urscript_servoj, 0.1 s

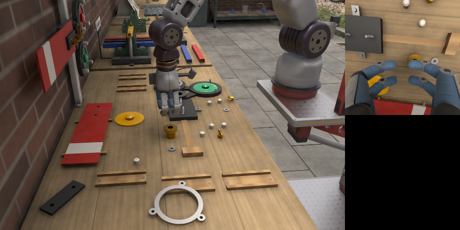R joints -18 32 111 -5 39 -75, 773 145 77, -1 -6 -100, -11 99 -6, 22, tips 18 -19 131, 18 19 130, -18 20 130, -18 -19 130. Torso joints 404. Base. Camera 833 1012 522, -8 -88 -47, -100 9 -1
servoj([-0.3138, 0.5542, 1.9368, -0.0840, 0.6813, -1.3031])
rq_move(210)
set_thumb([0.018, -0.019, 0.131])
set_index([0.018, 0.019, 0.130])
set_middle([-0.018, 0.020, 0.130])
set_ring([-0.018, -0.019, 0.130])
set_torso([0.404])
set_base([0.000, 0.000, 0.0000])

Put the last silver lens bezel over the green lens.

servoj([-0.4148, 0.5912, 1.8658, -0.0759, 0.7181, -1.1576])
set_index([0.018, 0.019, 0.131])
set_middle([-0.018, 0.020, 0.131])
set_base([0.000, 0.000, 0.0001])
